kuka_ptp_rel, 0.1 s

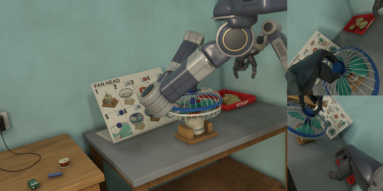R joints 16 23 -10 125 27 -113 -18, 414 -171 227, 0 0 -100, 86 50 0, 37, tips 15 11 124, 15 82 125, 6 44 74, -10 40 66, -21 39 60. L joints 46 56 -73 121 41 -90 37, 441 110 230, 1 0 -100, -94 34 -1, 33, tips 16 -22 124, 25 -70 126, 6 -71 125, -10 -43 56, -22 -42 51. Torso joints 594. Base. Camera -560 848 541, 86 -43 -25, -47 -87 -12

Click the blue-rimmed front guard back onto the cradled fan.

L: PTP_REL {A1 0.41, A2 -0.72, A3 -0.83, A4 -0.12, A5 -0.82, A6 0.61, A7 -0.24}
L: GRIP(18.5)
